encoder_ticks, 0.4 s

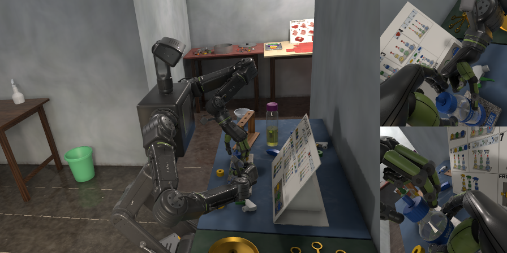R joints 34 64 -64 116 139 -33 -12, 313 -75 909, -52 78 -35, 83 55 0, 47, tips 15 14 124, 23 76 125, 6 76 125, -10 43 56, -22 42 51. L joints 106 10 -100 132 59 -76 98, 305 -71 977, 0 0 -100, -85 52 0, 50, tips 15 -15 124, 24 -79 125, 7 -80 125, -10 -40 66, -21 -39 60. Torso joints 405. Base. Camera 408 -1219 1642, -22 89 -41, 98 19 -11
2438,2774,1315,3368,3624,1669,1912,47,15,14,124,23,76,125,6,76,125,-10,43,56,-22,42,51,3258,2158,914,3546,2724,1178,3164,50,15,-15,124,24,-79,125,7,-80,125,-10,-40,66,-21,-39,60,405,0,0,2048

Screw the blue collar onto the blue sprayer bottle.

2440,2773,1314,3369,3622,1670,1916,32,16,40,119,23,63,122,6,65,122,-10,44,55,-21,41,51,3268,2080,921,3521,2769,1047,3354,50,15,-15,124,24,-80,125,7,-80,125,-10,-40,66,-21,-39,60,404,0,0,2048
